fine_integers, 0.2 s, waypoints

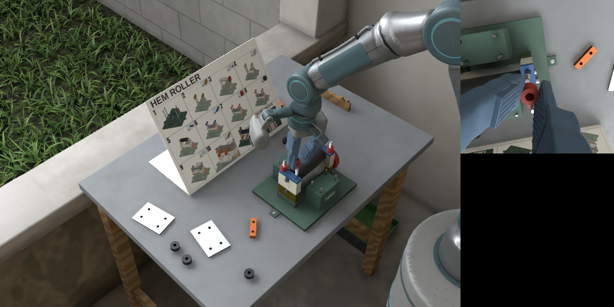R 483 129 188, 3 8 -100, 34 94 8, 16. Base. Camera -177 817 1189, 56 -42 -72, -62 -78 -3
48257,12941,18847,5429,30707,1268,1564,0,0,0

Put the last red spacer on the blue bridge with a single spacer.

48063,12784,18528,5331,30676,1259,17,-72,-59,-1
